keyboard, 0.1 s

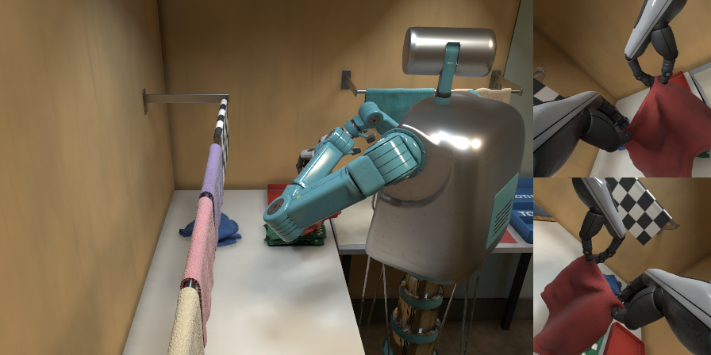R 203 688 1477, -17 98 1, -98 -17 3, 3, tips 17 41 123, 21 60 125, 4 58 124. L 136 688 1372, -10 98 15, 58 18 -80, 0, tips 15 -41 123, 20 -55 125, 4 -56 124. Base. Camera 986, 0 45 89, 100 0 0

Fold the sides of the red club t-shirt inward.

R> a2 w1 x3 L> a2 w1
